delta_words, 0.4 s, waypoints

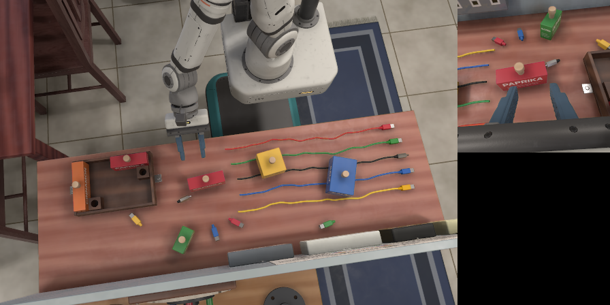R -100 995 245, 10 69 -72, -99 0 -13, 45. Camera 1099, 0 97 24, 100 0 0

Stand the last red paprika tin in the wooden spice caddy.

R right 31 down 3 near 45 ccw 2
